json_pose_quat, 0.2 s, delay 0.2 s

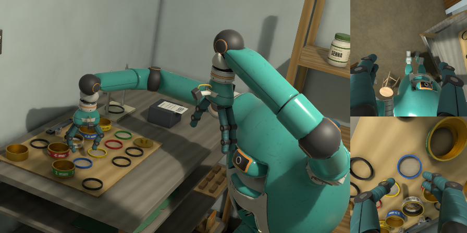R 461 -488 871, -1 -1 -100, 98 -21 -1, 58, tips 0 -38 145, 12 37 147, -12 37 147. L 423 121 1205, 0 0 -100, 0 -100 0, 126, tips 0 75 145, 12 -74 147, -12 -74 147. Base. Camera 1266 1095 1774, -55 -74 -39, -83 54 15
{"right": {"position": [0.461, -0.488, 0.871], "rotation": [0.001, -0.778, -0.629, 0.008], "gripper": 0.058, "thumb": [0.000, -0.038, 0.145], "index": [0.012, 0.037, 0.147], "middle": [-0.012, 0.037, 0.147]}, "left": {"position": [0.423, 0.121, 1.205], "rotation": [0.000, 1.000, 0.000, 0.001], "gripper": 0.126, "thumb": [0.000, 0.075, 0.145], "index": [0.012, -0.074, 0.147], "middle": [-0.012, -0.074, 0.147]}, "base": [0.000, 0.000, 0.000]}

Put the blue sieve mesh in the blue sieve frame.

{"right": {"position": [0.467, -0.477, 0.862], "rotation": [0.000, -0.777, -0.629, 0.007]}}
